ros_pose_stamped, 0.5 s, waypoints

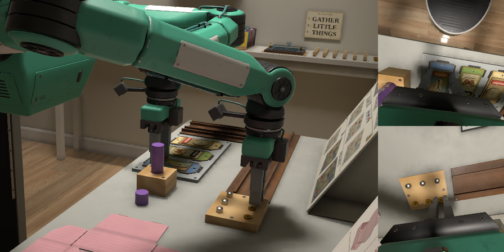R 680 -202 24, 0 0 -100, 1 100 0, 13. L 439 -81 22, 0 0 -100, 2 100 0, 43. Base. Camera 814 -1004 393, -31 91 -29, 94 33 5
right_pose: {position: {x: 0.6804, y: -0.2020, z: 0.0240}, orientation: {x: -0.003, y: -1.000, z: 0.001, w: 0.001}}
right_gripper: {position: 0.0127}
left_pose: {position: {x: 0.4389, y: -0.0814, z: 0.0223}, orientation: {x: 0.009, y: 1.000, z: -0.001, w: 0.000}}
left_gripper: {position: 0.0428}
base: {forward: 0.0000, left: 0.0000, turn_left: 0.000}

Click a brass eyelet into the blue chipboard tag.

right_pose: {position: {x: 0.6804, y: -0.2010, z: 0.0240}, orientation: {x: 0.000, y: -1.000, z: 0.000, w: 0.001}}
right_gripper: {position: 0.0000}
left_pose: {position: {x: 0.4387, y: -0.0811, z: 0.0207}, orientation: {x: 0.003, y: 1.000, z: -0.001, w: 0.002}}
left_gripper: {position: 0.0578}
base: {forward: 0.0001, left: 0.0000, turn_left: 0.000}
